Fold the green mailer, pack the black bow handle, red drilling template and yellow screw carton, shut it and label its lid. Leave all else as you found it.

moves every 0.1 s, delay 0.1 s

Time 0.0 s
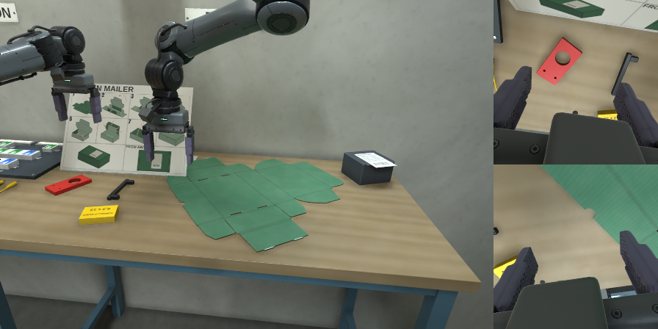C522 R455574439500600500599500489094e518481411 L383558475500600500599500489094e345525395

hold
B500497503
B500489509
B501478518
B502467527
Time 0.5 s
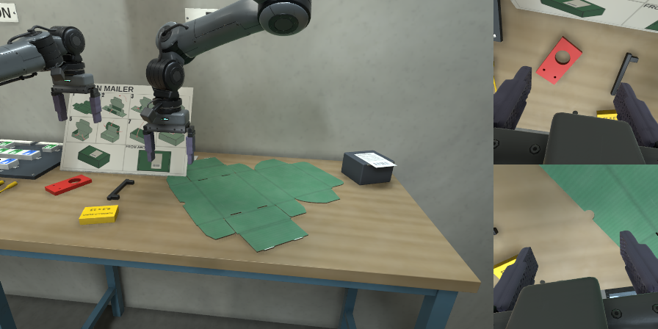C522 R456574439500600500600500491094e519481412 L383558474500600500600500491094e347525394

B503458535
B503450541
B504443546
B505439550
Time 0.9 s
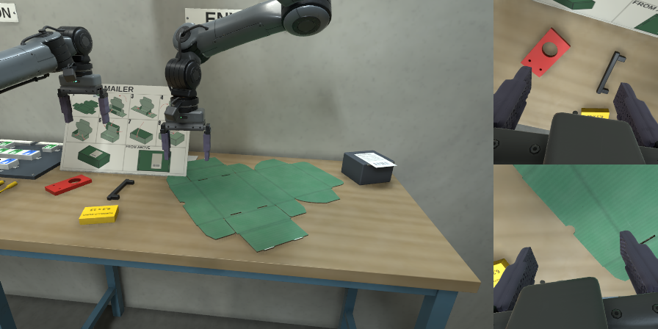C522 R466574445500600500600500502094e531481424 L391558471500600500600500502094e362525388

B505436553
B505435554
B505437553
B505440550
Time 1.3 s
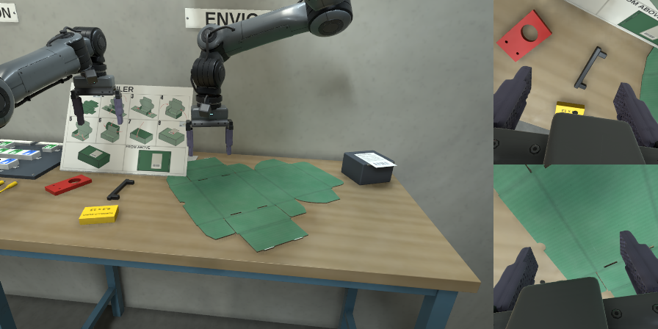C522 R481574455500600500598500519094e547481445 L401559469500600500598500519094e386525382

B504444546
B503450541
B503459534
B502468527
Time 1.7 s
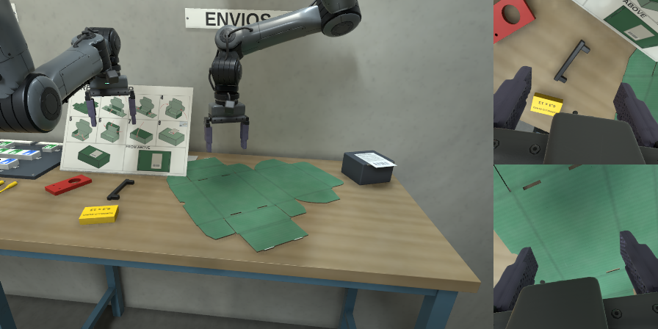C522 R491574466500600500595500532094e559481465 L411559468500600500595500532094e408525380

B501478519
B500488510
hold
hold
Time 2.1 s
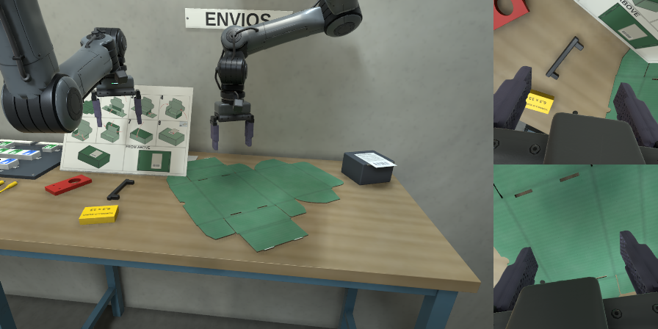C522 R494574470500600500593500537094e563481475 L414558468500600500593500537094e418525380

hold
hold
hold
R496501512502493510460 L516512493502513499500
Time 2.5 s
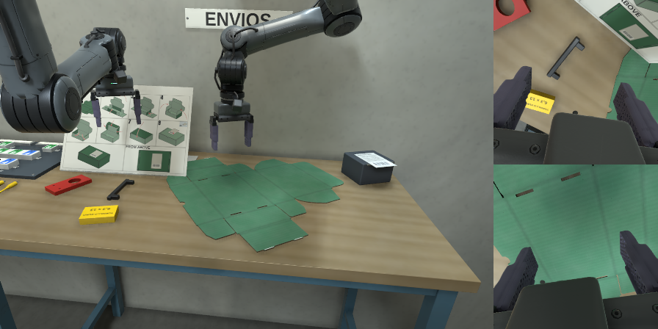C522 R494574470500600500593500536094e563481474 L413558468500600500593500536094e417525380

R492503524505487521460 L533525486503527499500
R493504526506485524460 L542530482503531498500
R486503526506484525500 L539528484504531498500
R479504525507484525460 L537527485504531498500
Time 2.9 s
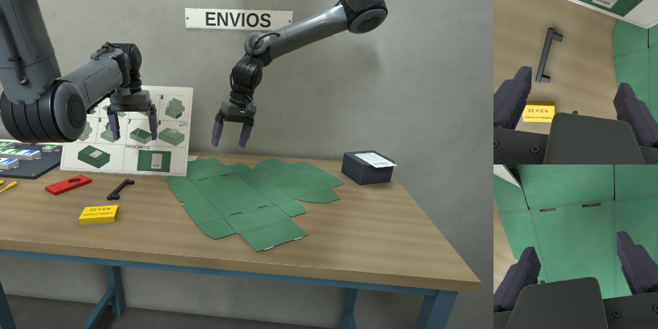C522 R490576479471596502581523553080e576479469 L428569463503600504600497499094e422527372

R478506521507484525471 L538528484504531498500
R476507517507484526500 L538528483504531498500
R475508515507484526500 L538527483504531499500
R474508513507484525500e484516502 L538528483504530498500
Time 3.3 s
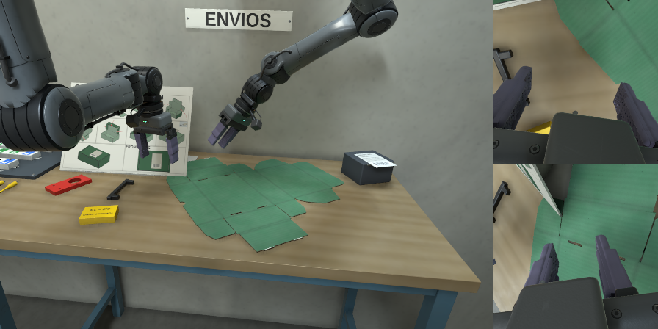C522 R479579487437578498552544573044e580481464 L445581456508599508588497452094e425527364

R474507511506484525500 L537528484504530498500
R475507511506484525500 L538527484504531498500
R478507509506486522500 L535525485503529498500
R486503505504492514500 L521515490502517499500
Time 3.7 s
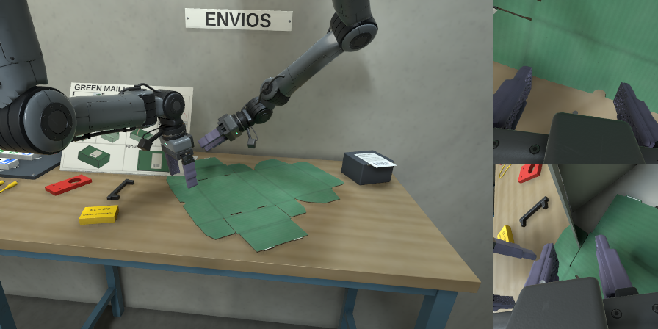C522 R468582492415550484514551585044e570490465 L462594449514599508555499417094e422528362

L506505497501505499500
hold
hold
hold
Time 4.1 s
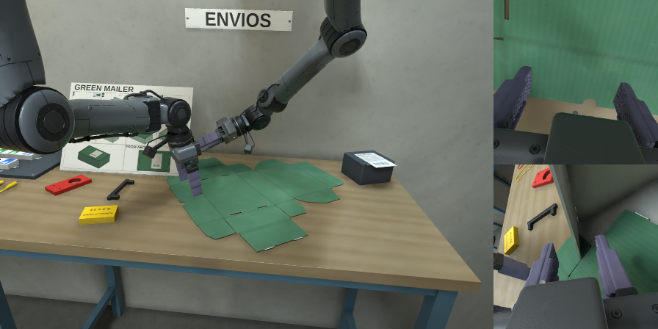C522 R466582492412543481506550587044e564494465 L466596448516598508547500412094e421528363

hold
L500499501
hold
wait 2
R492503498 L499506500
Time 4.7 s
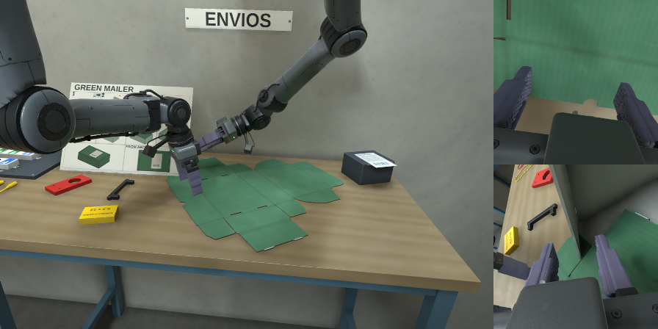C522 R466582492412543481506550586044e564493465 L466596448516598508547500412094e421528363

R483506497500499500500 L499512499e493500506
R479507496 L498514499
R481507497 L499514499
R483509496 L502512499
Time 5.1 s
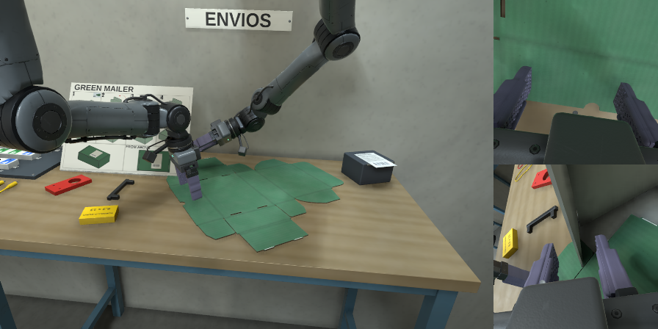C522 R460584491412543480505550586044e559496466 L465601448515598508547500412094e419527365

R482509496 L500509500500499500500
R481508497 L499505500
R483508498
R490505498
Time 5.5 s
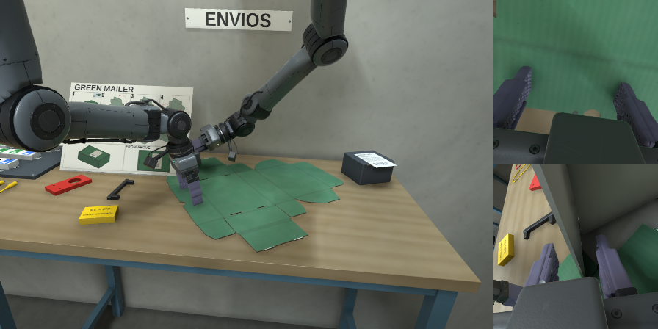C522 R452588489412543480505550586044e552500465 L466603448515598508547500412094e418527366

hold
hold
hold
R500500501500500500460 L499507500
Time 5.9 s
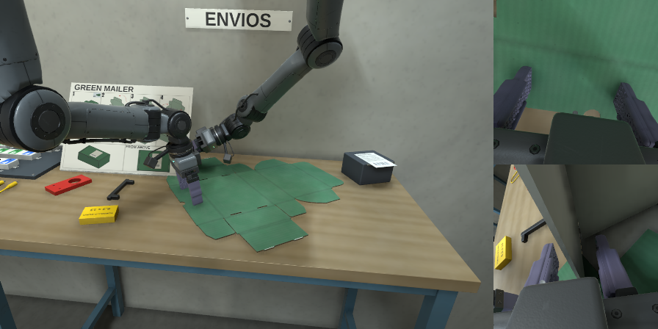C522 R449590488412543481505550587044e549501465 L466603448515598508547500412094e418527366

R500500501500500500460 L499510500
R500499500500500500460
hold
R500500501500500500465
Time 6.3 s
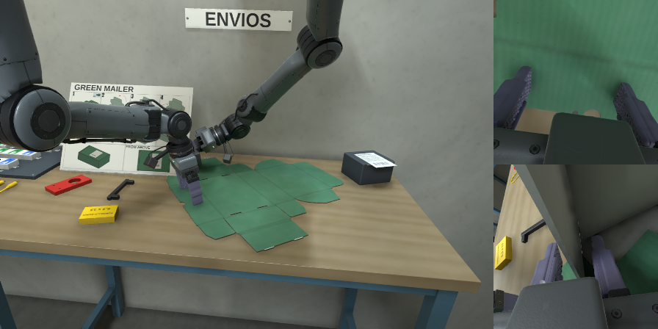C522 R449590488412543481505550587028e549501465 L466603448515599508547500412094e418527366

hold
hold
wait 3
R499500504
R497499507
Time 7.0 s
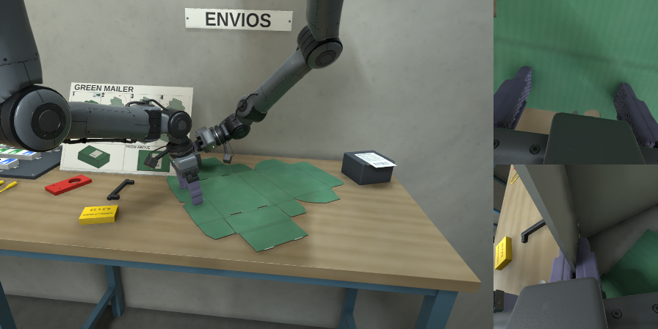C522 R449590488412543481506550586007e549501465 L466603448515599508547500412094e418527367

R495499511
R494499514
R493499517
R492500519 L500510495500501500500
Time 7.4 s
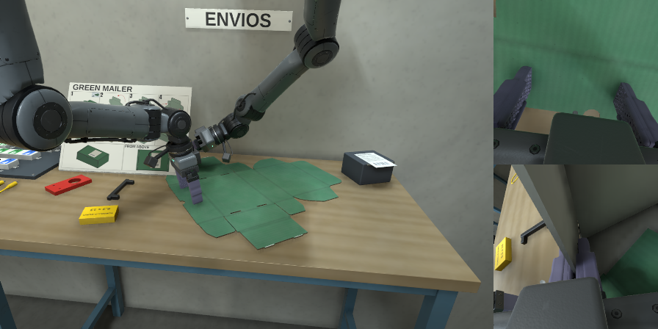C522 R448590490412543479505551586007e547501465 L465603449515598509549500413094e418527367

R491500522
R492500523
R494500519
hold
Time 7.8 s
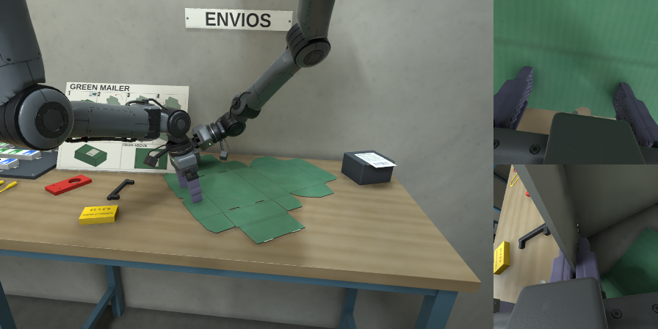C522 R446589493413543478504551586007e542500466 L465603450516598509548500412092e419527368

hold
R502501504
R506501496
R506502494 Le493500501
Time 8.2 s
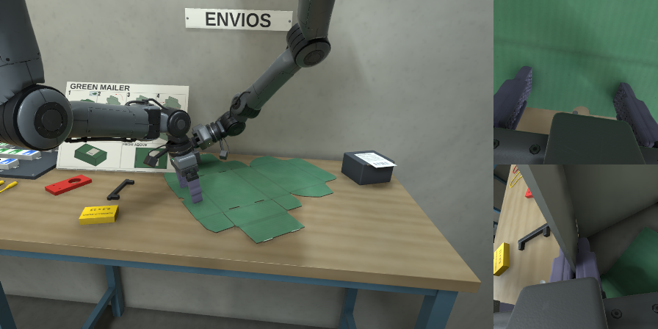C522 R446589494412543479505551586007e543500466 L465603450516598508548500412094e418527367

R504502495 Le490499507
L500509495e489499508
L500498495e494499501
L502486495
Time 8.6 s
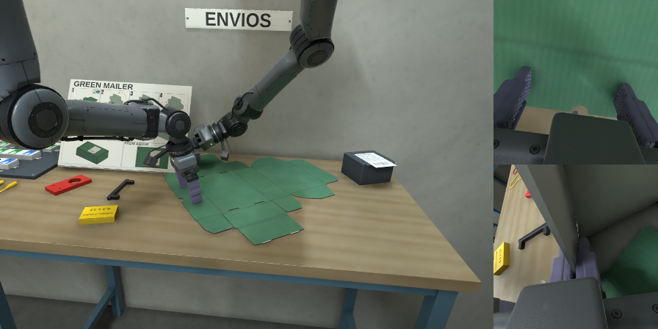C522 R447589493412543480505551586007e545501466 L465603449515599508547500412094e416527369

R503502497501501500500 L517484497
R506502499 L534493497
R508502499501502501500 L543499496500501500500
R508502500 L543499495
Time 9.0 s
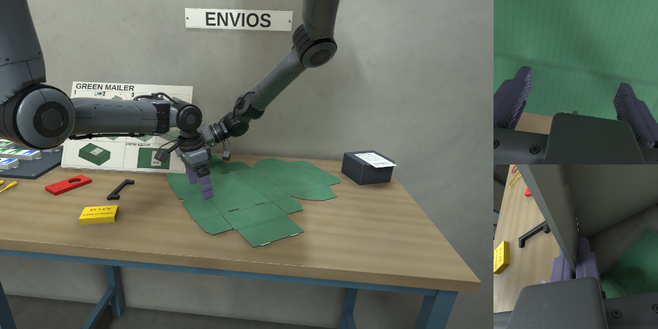C522 R448589493412543481506551586007e546500466 L475599447515599508547500412094e419527369

R508502500501502500500 L542499495500501500500
R507502500 L542501495
R505502500 L537507496500501500500
L529514496
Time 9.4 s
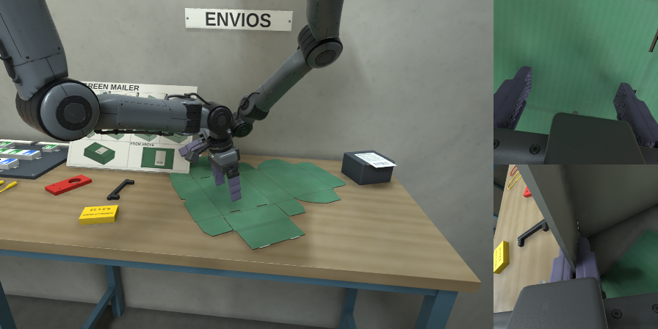C522 R451589493411543483508551586007e550501465 L494599446515599508546500411094e426526376

L517516498
L506515499
L500511499
R501500500500500500500 L501500500500500500500
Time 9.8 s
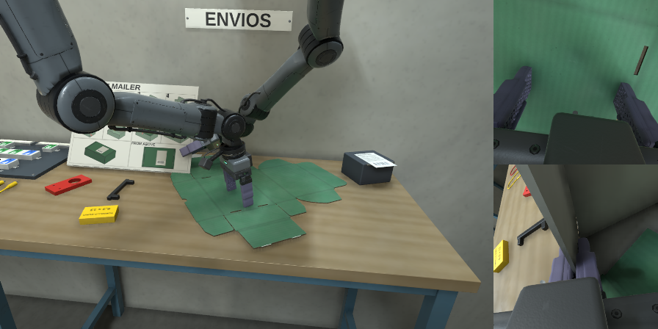C522 R452589493412543483508551586007e550500465 L500603446515599508546500411094e431524381

hold
hold
hold
R499500499
hold
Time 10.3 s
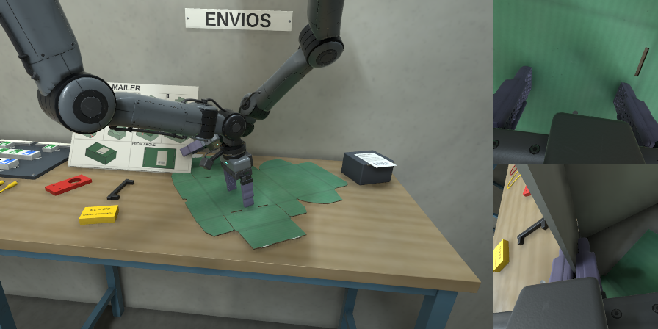C522 R452589493412543483508551586007e550500465 L501603446515599508546500411094e431524381

hold
hold
hold
hold
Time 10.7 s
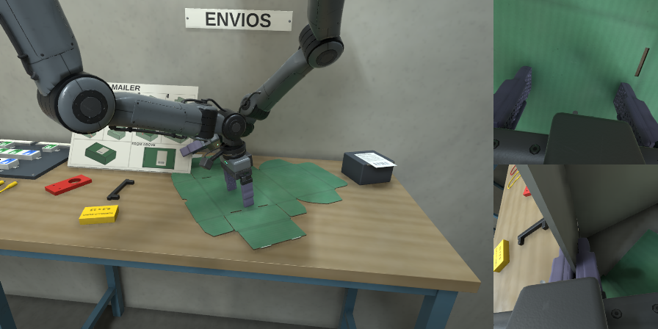C522 R452589493412543483508551586007e550500465 L501603446515599508546500411094e431524381

hold
hold
hold
hold
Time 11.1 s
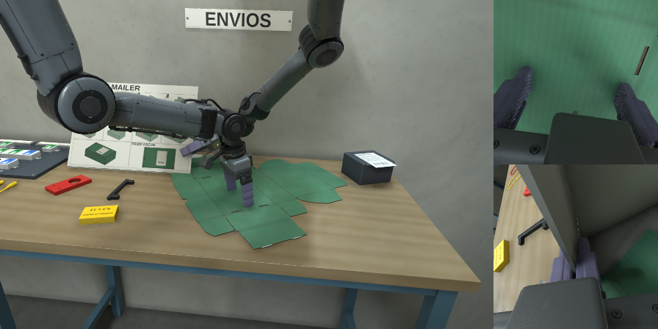C522 R452589493412543483508551586007e550500465 L501603446515599508546500411094e431524381

hold
hold
hold
hold
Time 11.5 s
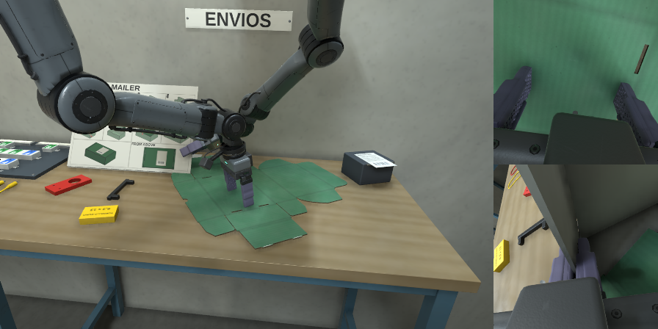C522 R452589493412543483508551586007e550500465 L501603446515599508546500411094e431524381

hold
hold
hold
hold
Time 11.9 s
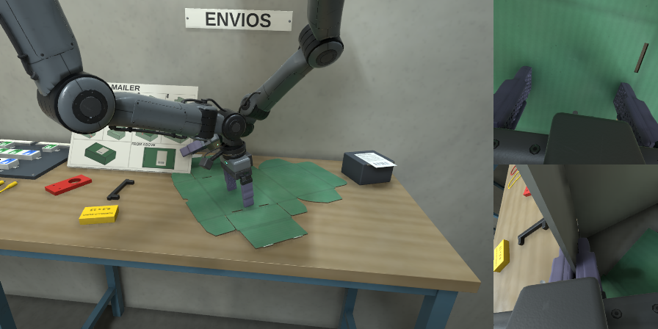C522 R452589493412543483508551586007e550500465 L501603446515599508546500411094e431524381

hold
hold
hold
hold
hold
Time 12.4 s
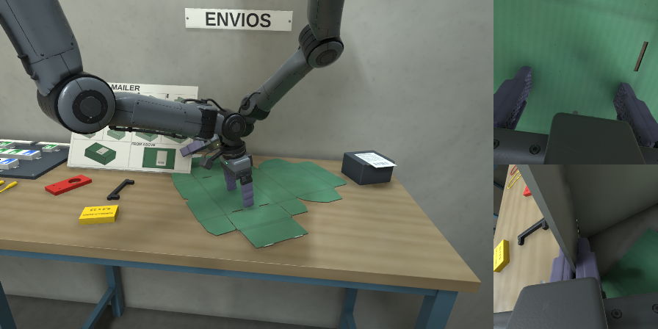C522 R452589493412543483508551586007e550500465 L501603446515599508546500411094e431524381

hold
hold
hold
hold
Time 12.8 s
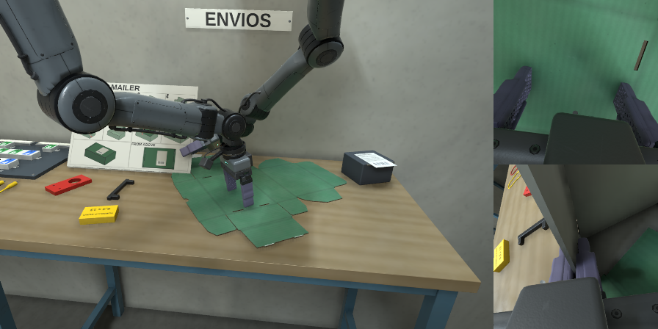C522 R452589493412543483508551586007e550500465 L501603446515599508546500411094e431524381

hold
hold
hold
hold
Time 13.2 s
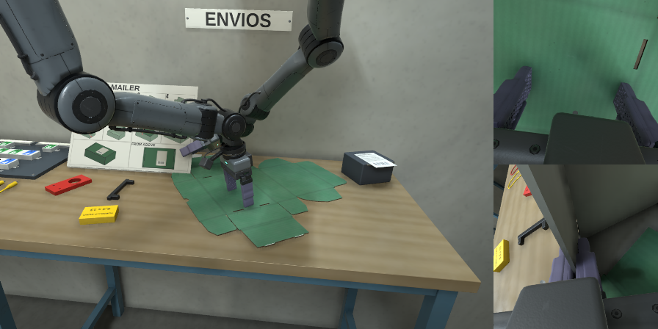C522 R452589493411543483508551586007e550500465 L501603446515599508546500411094e431524381

hold
hold
hold
hold
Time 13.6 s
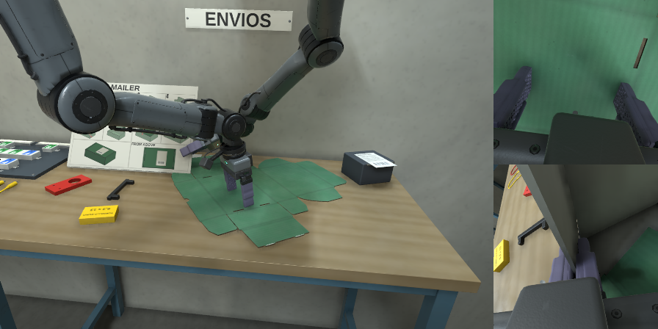C522 R452589493412543483508551586007e550500465 L501603446515599508546500411094e431524381

hold
hold
hold
hold
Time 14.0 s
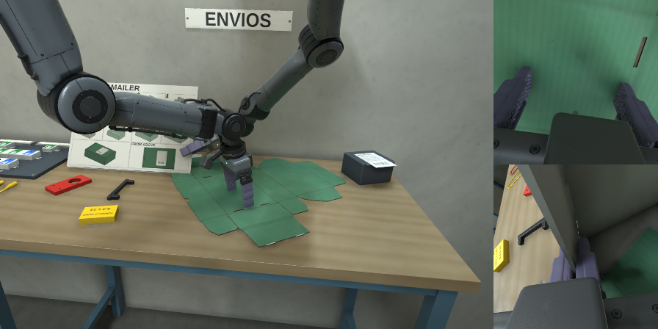C522 R452589493412543483508551586007e550500465 L501603446515599508546500411094e431524381

hold
hold
hold
hold
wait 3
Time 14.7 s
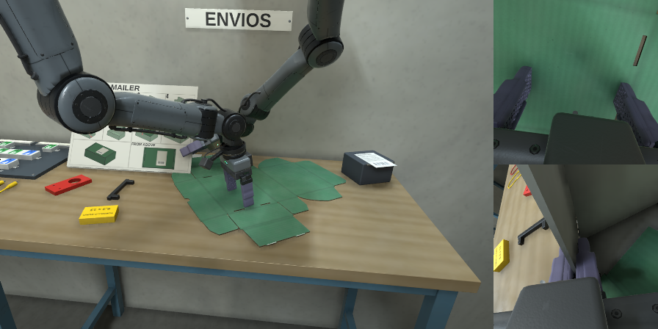C522 R452589493412543483508551586007e550500465 L501603446515599508546500411094e431524381

hold
hold
hold
hold
R498501500 L492491496
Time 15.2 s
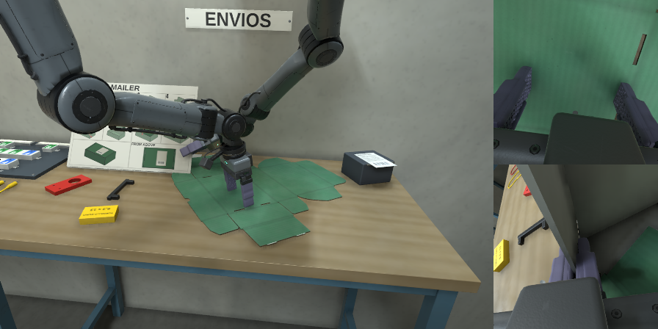C522 R452589493412543483508551586007e550500465 L501603446515599508546500411094e431524381

R497502499501501500500 L483483492
L474489487
R499502499 L469498485
R500502500501500500500 L466502484500501499500
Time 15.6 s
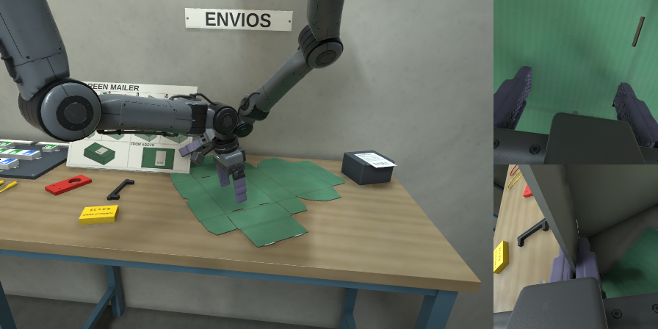C522 R451589493411543483508551586007e550501464 L494598442515599508546500411094e426526374

L467503484
R500502499 L471509486
L477514489
L487512493
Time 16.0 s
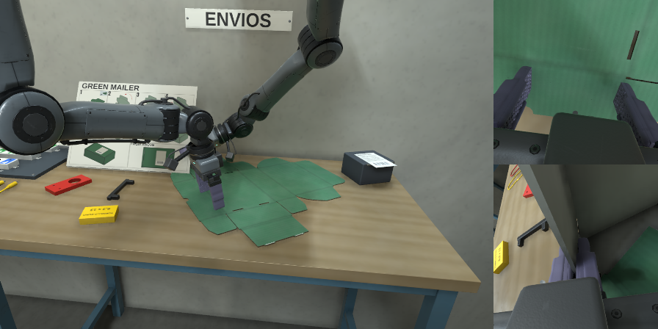C522 R451589493411543483508551586007e550501464 L480600435516598508545500411094e416527364

L496509498
L500507500
L500510500
hold
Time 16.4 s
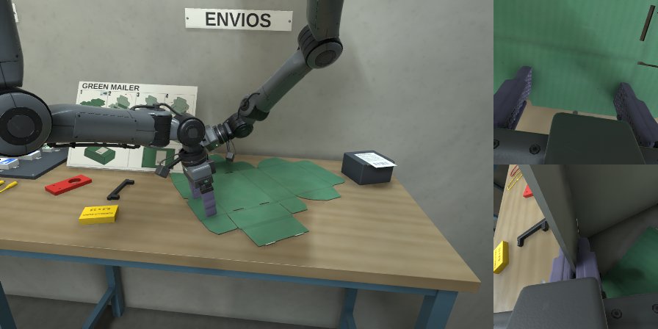C522 R451589493411543483508551586007e550501464 L477603433516598508545500411094e413527362

L501510499
hold
hold
R500501500 L499510495500502499500
R499501501 L496511491500504499500
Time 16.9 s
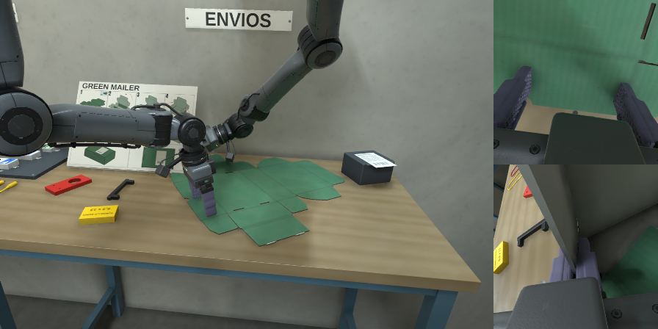C522 R451590493411543483508551586007e550501464 L477603433515599508545500411094e413527363

R499501502 L492511486500506499500
R498501503 L488511481500508500500
L482511481499509502500
R498501504 L478511483499510502500
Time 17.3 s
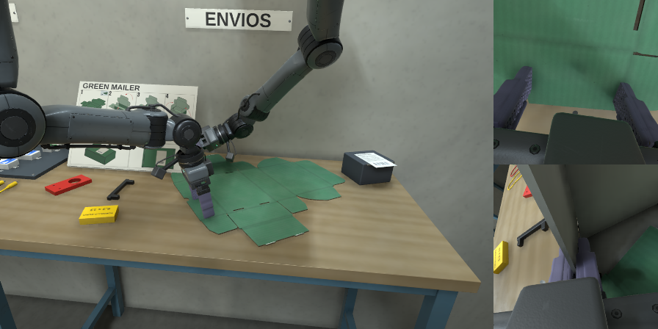C522 R451590493411543483508551586007e549501464 L476603431518598508539500408092e411527360

L476511486499510502500
L474511488499510502500
R500500503 L473510490498509502500
R500500503 L473510492497508502500
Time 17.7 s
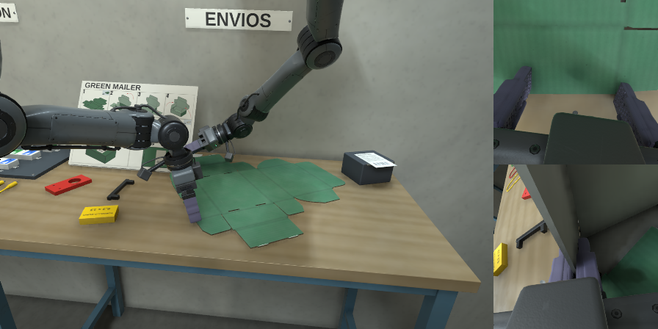C522 R450590493411543484509551586007e549501464 L469604427519598507524502403094e406526357

R500500503 L476509493497507502500
L476509494497506503500
L479508495
hold
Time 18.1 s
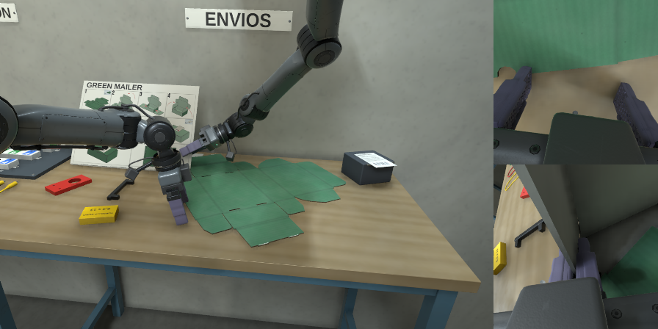C522 R452590495412544484509551586007e548501465 L463604425521598503514500401094e404526355

hold
hold
hold
hold
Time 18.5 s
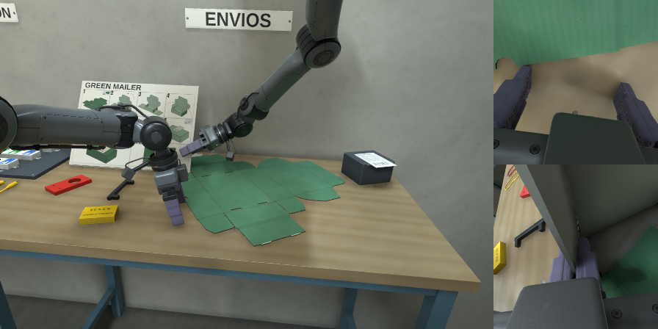C522 R451590494412544484509550586007e548501465 L462604425520598503513500401094e404526355

R496500500
R494499499
R494499499
hold
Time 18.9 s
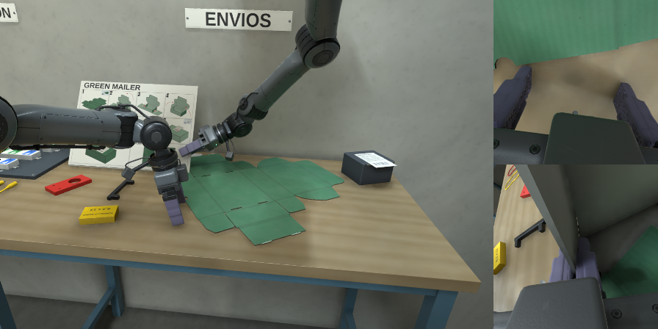C522 R451590494412544483509550586007e547501465 L462604425520598503513500401094e404526355

hold
hold
L494502498500501503460
L498496499500501503460
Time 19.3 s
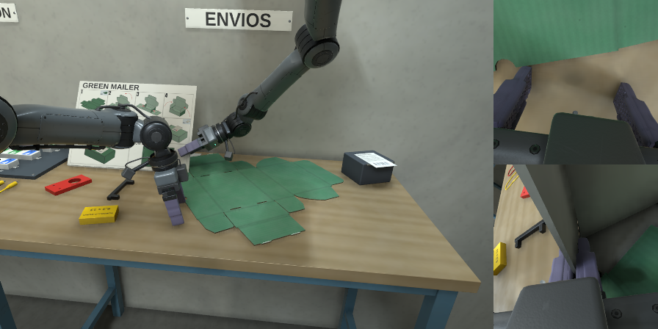C522 R450590494412544483509550586007e547501465 L462604425520598503513500401094e404526355

L502486500500501501460
R501500499 L504479503500500500500
R501500493501502501500 L505487511500495501500
R501500486501503501500 L508497520500491501500
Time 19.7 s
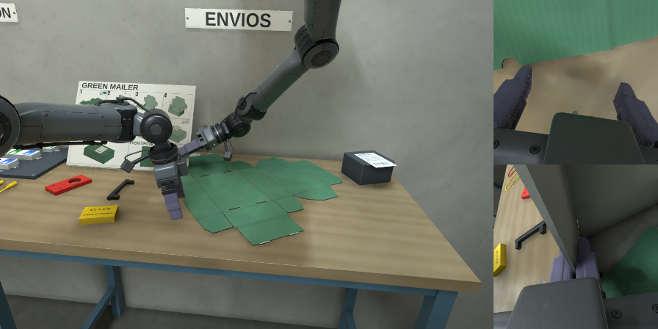C522 R449590494412544483509550586007e547501465 L461599425518598502512500401094e407527354

R502500482501503501500 L510500524500489500500
R502500482501503501500 L509500524500489500460
R501500482501502501500 L509501523500489500460
R501500483501502500500 L509502523500490500460
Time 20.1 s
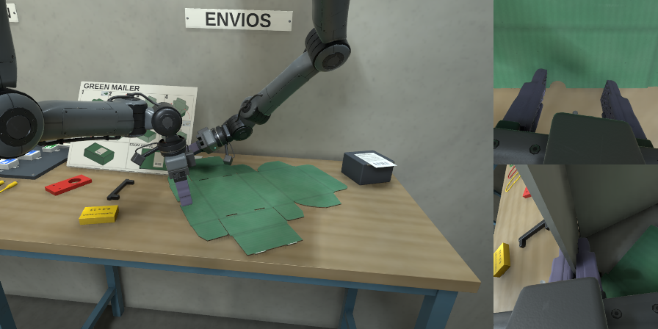C522 R450590487411544488513550586007e555502461 L465598435517598505527500404055e412527360

R501500490 L507509518500492500460
R501500497 L504515512501495500500
L501514506
R499500500 L500511502
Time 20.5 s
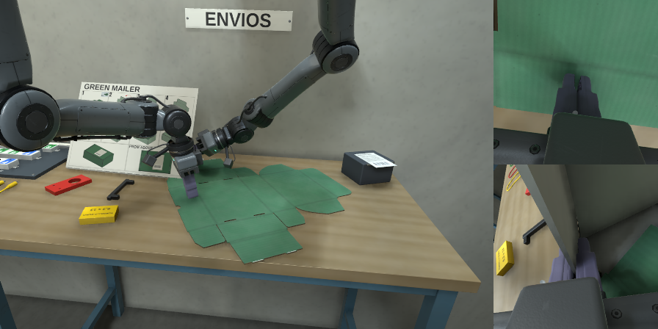C522 R451590482411544490515550585007e558503459 L468602443516598507539500408000e413527368

R499500500500500501500 L500508500
L500511499
hold
hold
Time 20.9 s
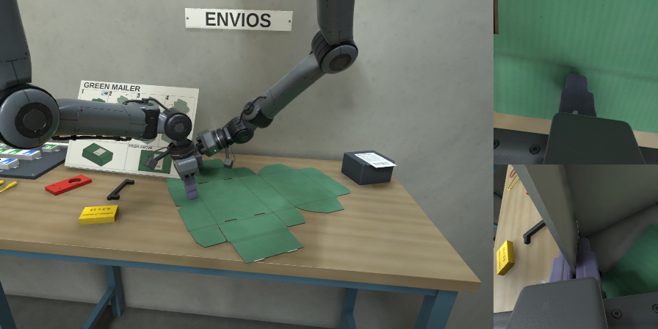C522 R451590482410543489514551585007e558503459 L468603444516599507539501408000e413527369

hold
L501510499500500499500
hold
R497499502501500500500 L500510498
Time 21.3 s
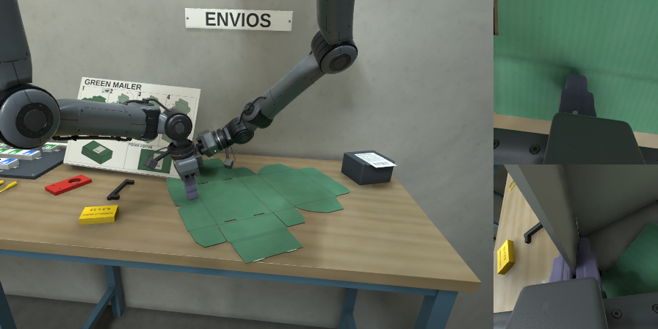C522 R451590482410543488513551585007e557503459 L468603444515599507539501408000e413527369

R494499505501499500500
R493499509501497499500
R497499512501495500500
R504499512502494500500
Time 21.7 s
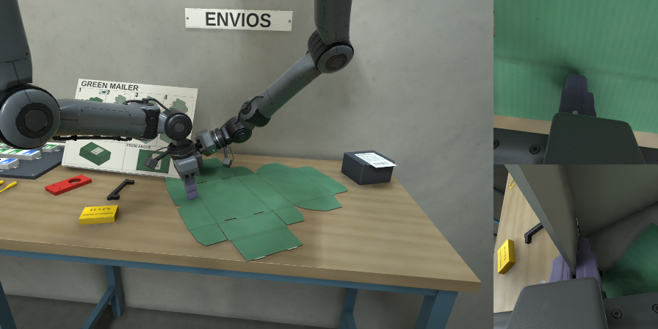C522 R449590483411543486511551585007e555503460 L467603444516599507539501408000e413527369

R512499513501495500500
R519499512501496500500
R524499512501496499500
R526499510
